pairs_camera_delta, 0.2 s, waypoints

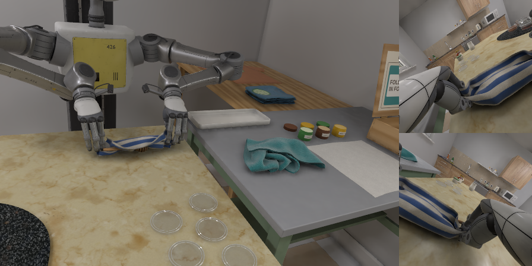R -299 38 889, 8 98 20, 41 15 -90, 0, tips 16 38 135, 24 53 135, 7 55 136, -11 51 131. L -93 24 978, -8 99 13, -40 -15 90, 0, tips 17 -40 135, 27 -54 136, 6 -53 135, -11 -51 131. Base. Camera 1245, 13 -89 -44

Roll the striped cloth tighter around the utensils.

R: position x=-1 y=-1 z=+2 rotation rx=+0.7 ry=-0.1 rz=+0.4 grip=+18 thumb thumb_x=-2 thumb_y=-9 thumb_z=-1 index index_x=+1 index_y=+19 index_z=+0 middle middle_x=+0 middle_y=+19 middle_z=+1 ring ring_x=+0 ring_y=+23 ring_z=+1 | L: position x=+0 y=-2 z=+1 rotation rx=+0.7 ry=+0.0 rz=+0.2 grip=+17 thumb thumb_x=-2 thumb_y=+11 thumb_z=-1 index index_x=-1 index_y=-17 index_z=+0 middle middle_x=+0 middle_y=-20 middle_z=+0 ring ring_x=+0 ring_y=-26 ring_z=+2 | base forward=+0 left=+1 turn_left=+0.0
